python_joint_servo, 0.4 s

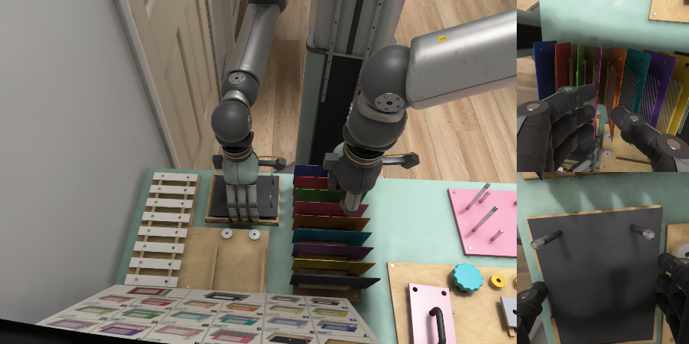R joints -20 -4 -4 107 -4 -86 -6, 350 -160 29, 3 10 -99, 98 19 5, 112, tips 0 -67 145, 23 63 147, 0 63 147, -23 63 147. L joints 91 15 -121 107 -59 -2 12, 389 48 177, -11 -2 -99, 97 21 -12, 15, tips 0 17 145, 23 -15 147, 0 -15 147, -23 -15 146. Torso joints 913. Base. Camera 793 0 783, -55 -17 -82, -26 96 -2
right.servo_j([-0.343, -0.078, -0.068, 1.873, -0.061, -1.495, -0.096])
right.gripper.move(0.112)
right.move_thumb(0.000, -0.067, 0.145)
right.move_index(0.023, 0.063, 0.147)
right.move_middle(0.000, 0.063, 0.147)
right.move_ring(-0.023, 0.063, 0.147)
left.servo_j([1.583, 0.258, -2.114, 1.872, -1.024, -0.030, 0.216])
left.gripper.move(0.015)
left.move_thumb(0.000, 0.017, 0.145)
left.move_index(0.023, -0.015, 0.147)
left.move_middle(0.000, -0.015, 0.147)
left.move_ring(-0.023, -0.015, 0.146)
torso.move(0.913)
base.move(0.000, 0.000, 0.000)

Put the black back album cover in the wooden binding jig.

right.servo_j([-0.328, -0.076, -0.063, 1.859, -0.061, -1.521, -0.098])
right.gripper.move(0.097)
right.move_thumb(0.000, -0.058, 0.147)
right.move_index(0.023, 0.058, 0.148)
right.move_middle(0.000, 0.058, 0.148)
right.move_ring(-0.023, 0.058, 0.148)
left.servo_j([1.583, 0.258, -2.114, 1.873, -1.024, -0.031, 0.217])
left.move_index(0.023, -0.016, 0.147)
left.move_middle(0.000, -0.016, 0.147)
left.move_ring(-0.023, -0.016, 0.147)
